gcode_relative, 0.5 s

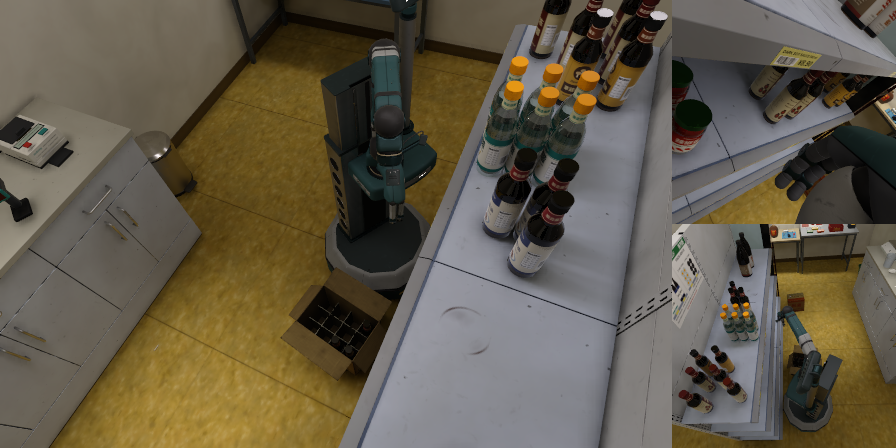R 401 -209 1162, -5 3 -100, 83 -55 -6, 53, tips 15 13 124, 21 81 125, 4 81 126. Base. Camera 900 -599 2104, -49 21 -85, 53 84 -10

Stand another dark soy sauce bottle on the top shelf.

G91 G1 X-3.9 Y-14.5 Z-102.9 A0.0 B0.9 C-1.6 S36.2
M100 (thumb) 0.1 6.3 0.0
M100 (index) 0.0 -6.2 0.0
M100 (middle) 0.0 -4.3 0.0
